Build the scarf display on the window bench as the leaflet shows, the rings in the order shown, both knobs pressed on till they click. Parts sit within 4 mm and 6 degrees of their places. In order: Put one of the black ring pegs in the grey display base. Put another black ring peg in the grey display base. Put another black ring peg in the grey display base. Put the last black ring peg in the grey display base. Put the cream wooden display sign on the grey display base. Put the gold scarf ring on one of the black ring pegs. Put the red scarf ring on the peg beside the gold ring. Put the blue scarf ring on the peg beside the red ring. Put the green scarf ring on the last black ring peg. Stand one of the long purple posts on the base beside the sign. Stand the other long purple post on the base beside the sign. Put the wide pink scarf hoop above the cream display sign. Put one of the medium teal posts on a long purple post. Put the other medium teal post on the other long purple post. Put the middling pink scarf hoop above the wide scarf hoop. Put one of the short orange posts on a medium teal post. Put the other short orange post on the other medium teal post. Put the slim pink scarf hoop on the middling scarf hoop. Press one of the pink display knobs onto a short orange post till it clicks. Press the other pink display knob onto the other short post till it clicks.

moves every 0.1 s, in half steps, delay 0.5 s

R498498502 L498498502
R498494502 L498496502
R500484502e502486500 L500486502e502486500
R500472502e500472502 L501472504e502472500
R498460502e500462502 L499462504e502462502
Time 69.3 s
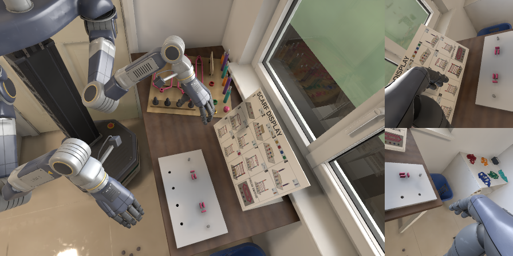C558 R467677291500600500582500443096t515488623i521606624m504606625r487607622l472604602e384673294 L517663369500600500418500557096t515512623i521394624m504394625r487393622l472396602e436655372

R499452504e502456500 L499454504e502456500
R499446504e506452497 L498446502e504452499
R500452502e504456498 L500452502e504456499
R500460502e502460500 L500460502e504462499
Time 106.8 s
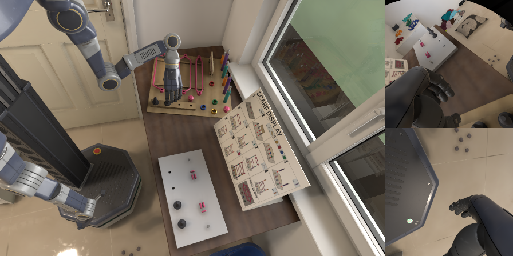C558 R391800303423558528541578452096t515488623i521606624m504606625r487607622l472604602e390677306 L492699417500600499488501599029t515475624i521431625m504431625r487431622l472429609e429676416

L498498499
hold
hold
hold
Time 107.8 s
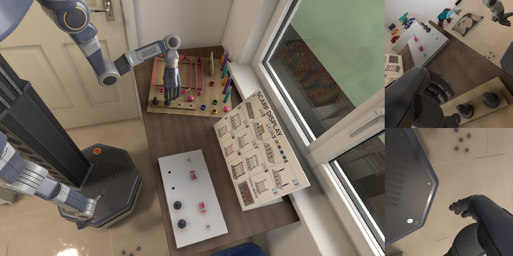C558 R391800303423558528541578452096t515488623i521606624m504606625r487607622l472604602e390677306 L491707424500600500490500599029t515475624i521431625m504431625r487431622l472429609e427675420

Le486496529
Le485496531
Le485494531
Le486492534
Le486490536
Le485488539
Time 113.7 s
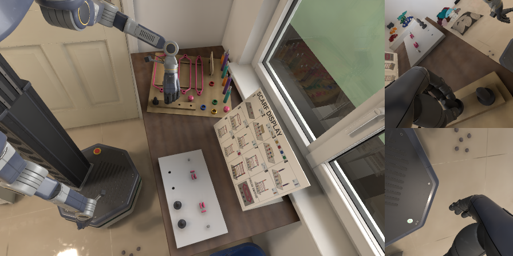C558 R391800303423558528541578452096t515488623i521606624m504606625r487607622l472604602e390677306 L491714424500600500490500599010t515465625i521439625m503441626r487447622l472444610e422642471

L510494397e553514480
L510496397e557516474
L508494396499500498500e561514469
L508496396t500489497i500507498m501505498e562514463
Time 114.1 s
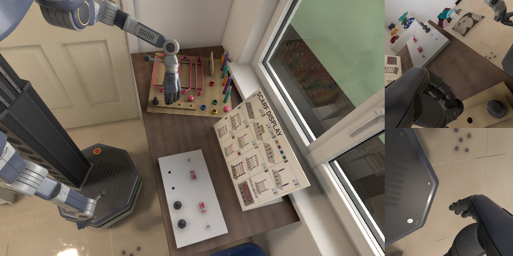C558 R391800303423558528541578452096t515488623i521606624m504606625r487607622l472604602e390677306 L492708416500600500490500599010t515465625i521439625m503441626r487447622l472444610e424640472

R498500499 L510496397t500488496e564514456
Re500500500 L510496397t500487496m501506498e566514450
L510496399i500507498e564512443
L510494399e563508439
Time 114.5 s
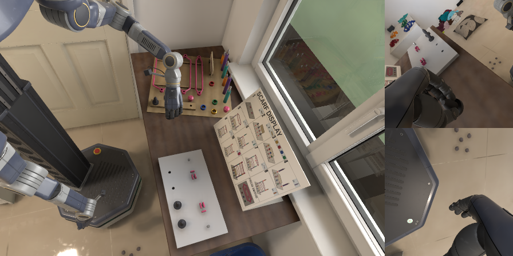C558 R391800303423558528541578452096t515488623i521606624m504606625r487607622l472604602e390677306 L495706391500600500490500599010t515465624i521439625m503441626r487447622l472444610e441643466

L510496399t500488496e560506434
L510496399e557504429
L510496399e553500423
L512496399e550496418
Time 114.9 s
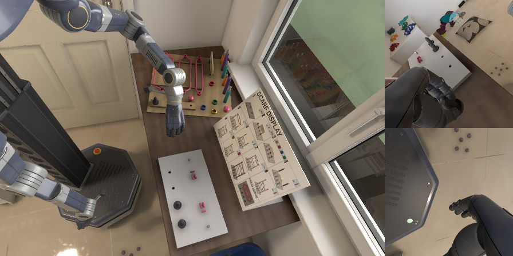C558 R391800303424558528541578452096t515488623i521606624m504606625r487607622l472604602e390677306 L498706367500600500490500599010t515465624i521440625m504441626r487447622l472444610e456646455

L512498399497500497500e542494416
L511510403e533496414
L510524413e521500417
L506538448e506508441
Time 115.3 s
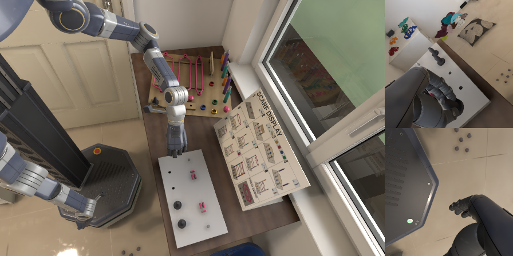C558 R391800303424558528541578452096t515488623i521606624m504606625r487607622l472604602e390677306 L500705344500600500490500599010t515465624i522440625m504441626r487447622l472444610e469647438

L503544482
L500530500
Lt500490497i499506498
Lt500492498i499505499
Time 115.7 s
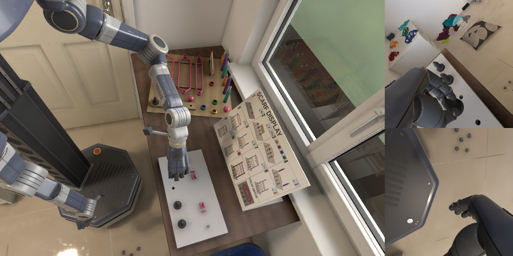C558 R391800303423558528541578452096t515488623i521606624m504606625r487607622l472604602e390677306 L503706324501600499490501600010t515465624i522440625m504441626r487447622l472444610e476646424

hold
L500500500
L501502498m500505498
L501502498
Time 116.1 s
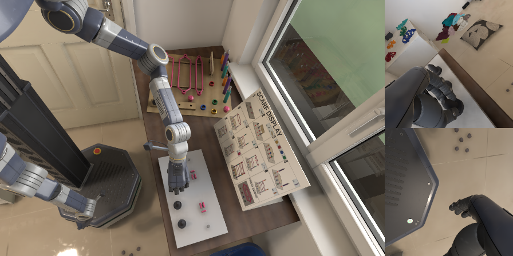C558 R391800302423558528541578452096t515488623i521606624m504606625r487607622l472604602e390677306 L503714317501600499490502600010t515465624i522440625m504441626r487447622l472444610e476648415

L500506500
L499508502
L498510501
L498508499
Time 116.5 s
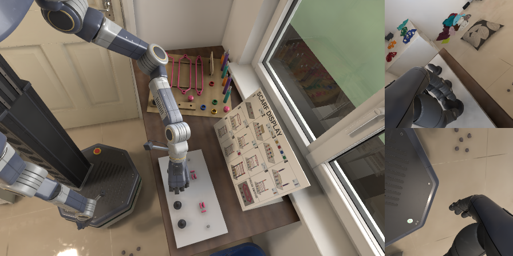C558 R391800303423558528541578452096t515488623i521606624m504606625r487607622l472604602e390677306 L504714317501600498490502599010t515466625i521440626m504441626r487447622l472444610e476648415

L498508499
L499510502
L499510502
L498508501
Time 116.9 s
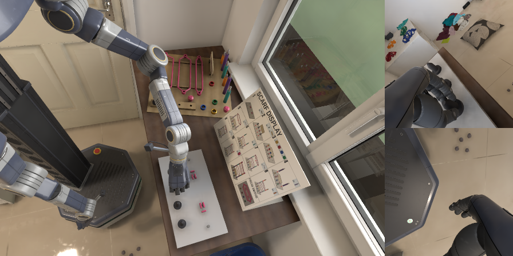C558 R391800302423558528541578452096t515488623i521606624m504606625r487607622l472604602e390677306 L504716317501600498490502599010t515466625i521440626m503441626r487447622l472444610e475648414

hold
L498502501501500498500t501490497i500505498
Lt501488497i500506498
L499502502500500500500t501487496
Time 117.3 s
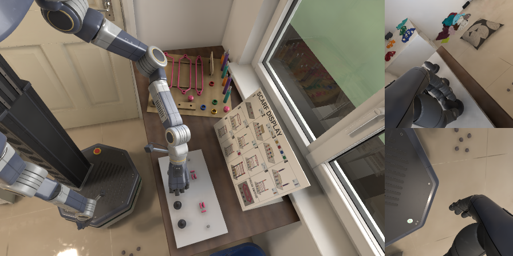C558 R391800302423558528541578452096t515488623i521606624m504606625r487607622l472604602e390677306 L504718317501600498490502599010t515466625i521440626m503441626r487447622l472444610e475649414

Li499506498
L498502501
Lt501490497i499505498m501504498
Lt500497499i500502499m500501499
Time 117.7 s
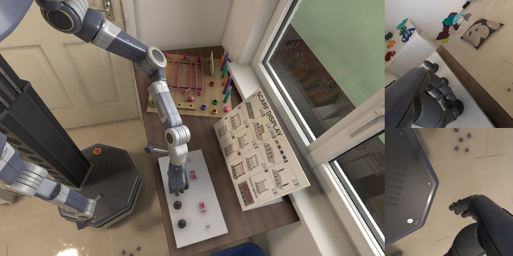C558 R391800303423558528541578452096t515488623i521606624m504606625r487607622l472604602e390677306 L504719317502600498490502599010t515466625i521440625m503441626r487447622l472444610e474650413

Lt500501500i501499500m500499500r500499500l500499500
Lt500502500i501498500m500498500r500497500l500497500
Lt500503500i500497500m500497500r500496500l500496500
Lt500504500i500496500m500496500r500495500l500495500
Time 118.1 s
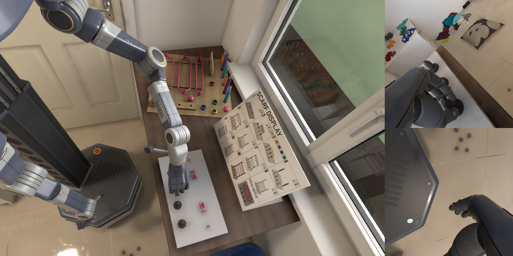C558 R391800303423558528541578452096t515488623i521606624m504606625r487607622l472604602e390677306 L504719317502600498490502599010t515466625i521440625m504441626r487447622l472444610e474650413

Lt500507500i500493500m500492500r500492499l500491500
Li500496500m500494500r500491500
Li499498500r500491500l500492500
hold
L499494502
